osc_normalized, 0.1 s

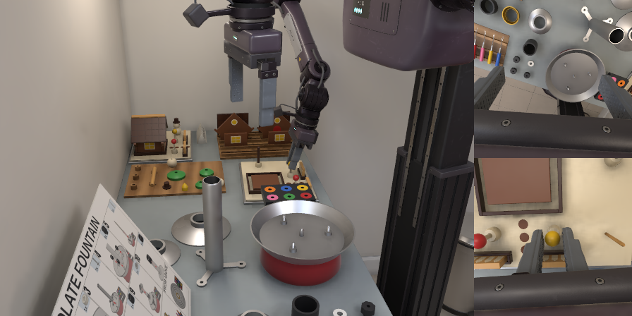R 150 -278 59, 26 -5 -96, -27 -96 -2, 21. L 474 170 427, 0 0 -100, 0 -100 0, 110. Base. Camera 741 804 665, -32 -84 -43, -93 36 0

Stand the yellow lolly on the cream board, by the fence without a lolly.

[0.000, 0.000, 0.000, 0.000, 0.000, 0.000, 0.47, 0.000, 0.000, 0.000, 0.000, 0.000, 0.000, -1.00, 0.000, 0.000, 0.000]
